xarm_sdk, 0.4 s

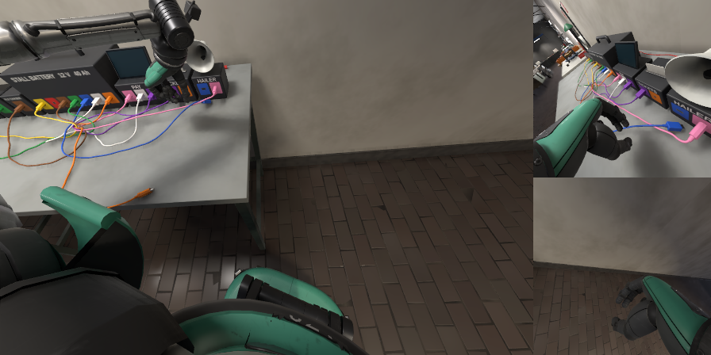R 394 -385 360, 1 1 -100, 96 -27 0, 24, tips 15 27 124, 24 66 125, 6 66 125, -10 40 66, -21 39 59. L 511 455 91, 13 5 -99, 10 -99 -4, 18, tips 15 -31 125, 24 -64 126, 6 -64 125, -10 -40 66, -22 -39 59. Base. Head 21 46. Camera 164 30 383, 48 25 -84, 35 -93 -8
right.set_servo_cartesian([393.9, -385.2, 359.8, 179.8, -0.7, 74.5])
right.set_gripper_position(210)
right.move_thumb(15.2, 27.2, 124.3)
right.move_index(23.7, 65.5, 124.9)
right.move_middle(6.3, 66.3, 125.1)
right.move_ring(-9.8, 40.2, 66.0)
right.move_little(-21.3, 39.1, 59.4)
left.set_servo_cartesian([511.1, 455.0, 90.7, -177.7, -7.7, 5.3])
left.set_gripper_position(156)
left.move_thumb(15.3, -31.0, 124.5)
left.move_index(23.6, -63.5, 125.6)
left.move_middle(6.3, -63.8, 125.2)
left.move_ring(-9.6, -40.4, 65.6)
left.move_little(-21.6, -38.9, 59.3)
base.move(0.0, 0.0, 0.0)
head.move(21.2, 45.9)

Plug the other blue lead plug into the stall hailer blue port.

right.set_servo_cartesian([394.0, -385.5, 359.6, 179.8, -0.7, 74.4])
right.set_gripper_position(211)
right.move_thumb(15.2, 26.8, 124.0)
right.move_index(23.8, 65.9, 124.7)
right.move_middle(6.3, 67.0, 124.8)
right.move_ring(-9.8, 39.9, 65.6)
right.move_little(-21.0, 39.1, 59.3)
left.set_servo_cartesian([510.4, 489.9, 65.6, -177.6, -10.4, -21.6])
left.set_gripper_position(144)
left.move_thumb(15.3, -31.1, 124.8)
left.move_index(23.8, -62.7, 125.7)
left.move_middle(6.0, -62.5, 125.9)
left.move_ring(-9.6, -40.4, 66.7)
left.move_little(-21.5, -38.9, 59.9)
base.move(0.1, 0.0, 0.0)
